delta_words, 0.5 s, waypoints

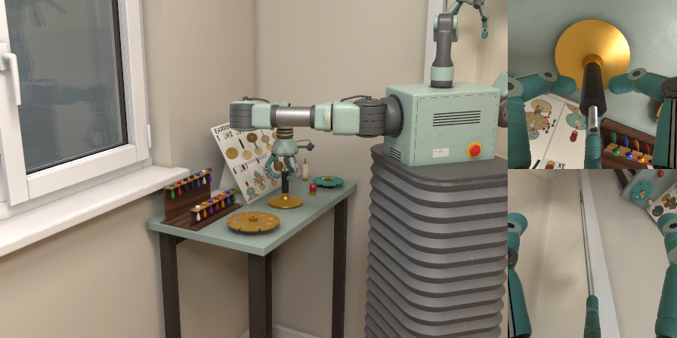R 647 114 1975, -10 91 41, -84 -30 46, 142, tips 0 -82 147, 71 41 147, -71 41 147. L 100 636 2061, 0 100 0, 47 0 -88, 38, tips 0 27 132, 23 -14 132, -23 -12 132. Base. Camera 729, 0 28 96, 100 2 0

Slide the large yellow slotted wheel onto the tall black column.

R right 0 L up 31 open 2t500500500i501500500m499499501 B500500500
